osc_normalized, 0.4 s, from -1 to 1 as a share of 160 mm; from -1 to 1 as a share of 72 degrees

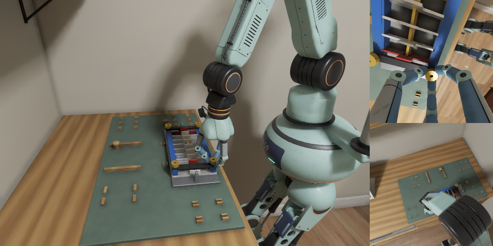R 344 126 925, 1 -2 -100, -97 23 -1, 19, tips 0 -17 147, 15 7 146, -15 10 147. Base. Camera 524 690 1353, -14 -87 -47, -99 15 2

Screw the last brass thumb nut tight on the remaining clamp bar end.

[-0.002, -0.002, -0.001, 0.006, -0.024, -0.670, 0.95, 0.000, 0.018, -0.007, -0.025, -0.004, -0.012, 0.020, -0.019, -0.013, 0.000, 0.000, 0.000]
